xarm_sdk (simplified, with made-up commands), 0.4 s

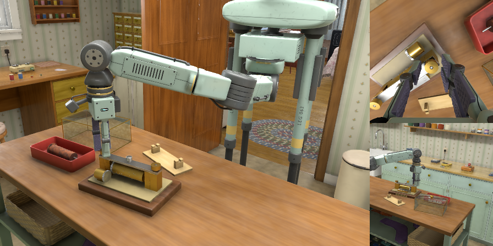R 774 -285 947, 0 0 -100, -63 -78 0, 37. Base. Camera 1394 254 1331, -84 -41 -36, -44 90 2
arm.set_servo_cartesian([774.3, -285.4, 946.7, 179.8, -0.1, -39.0])
arm.set_gripper_position(263)
base.move(0.0, 0.0, 0.0)

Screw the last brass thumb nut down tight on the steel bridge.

arm.set_servo_cartesian([774.6, -284.1, 961.7, 179.8, -0.1, -36.5])
arm.set_gripper_position(268)
